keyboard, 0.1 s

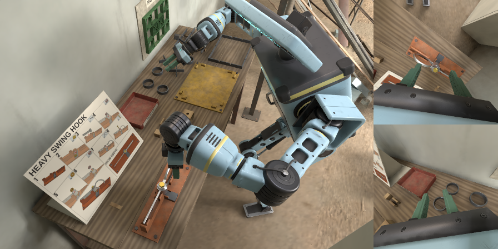R -94 841 1078, -78 58 -25, -31 0 95, 35. L -28 794 474, 0 100 0, -2 0 -100, 70. Base. Camera 1001, 1 77 64, 100 -1 0

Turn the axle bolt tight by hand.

esc
